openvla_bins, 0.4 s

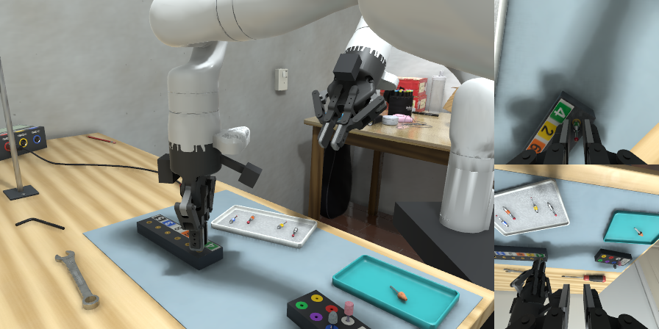R 141 -51 643, -42 87 -25, 77 19 -61, 15. L -75 104 608, -1 95 30, -18 29 -94, 14. Camera 333, 0 -96 -29

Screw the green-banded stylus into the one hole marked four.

128 128 128 128 128 128 45 128 125 127 128 128 128 60
